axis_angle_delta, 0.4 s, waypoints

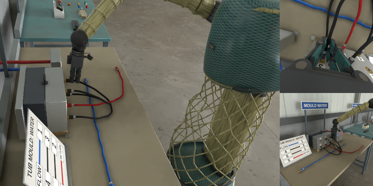R 930 -78 159, 10 -1 -99, 0 100 0, 12. Camera 1036 1191 925, -30 -78 -54, -95 28 12

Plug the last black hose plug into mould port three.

position: -0.3 0.0 0.2; rotation: 0.13 -0.33 0.94 0.1; gripper: 3.2
